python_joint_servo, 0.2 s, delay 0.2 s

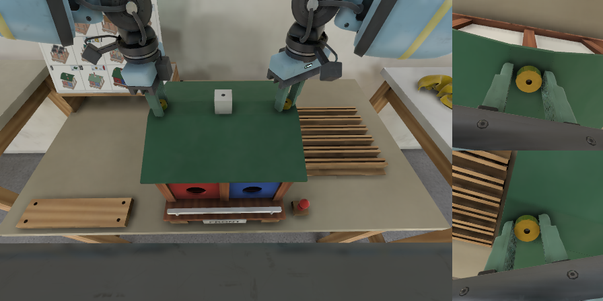R joints 127 31 -97 92 -79 89 -150, 532 -143 1003, -1 0 -100, -50 86 0, 28. L joints 144 28 -121 94 -65 74 143, 527 156 1001, 0 0 -100, 100 -5 0, 35. Torso joints 419. Base. Head 0 56. Camera 179 0 1315, 57 0 -82, 0 -100 0
right.servo_j([2.224, 0.533, -1.691, 1.600, -1.385, 1.559, -2.615])
right.gripper.move(0.028)
left.servo_j([2.510, 0.491, -2.104, 1.643, -1.139, 1.286, 2.493])
left.gripper.move(0.035)
torso.move(0.419)
base.move(0.000, 0.000, 0.000)
head.move(-0.002, 0.970)

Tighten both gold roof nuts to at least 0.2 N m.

right.servo_j([2.223, 0.530, -1.691, 1.599, -1.386, 1.559, -2.685])
right.gripper.move(0.000)
left.servo_j([2.514, 0.485, -2.112, 1.636, -1.128, 1.286, 2.553])
left.gripper.move(0.000)
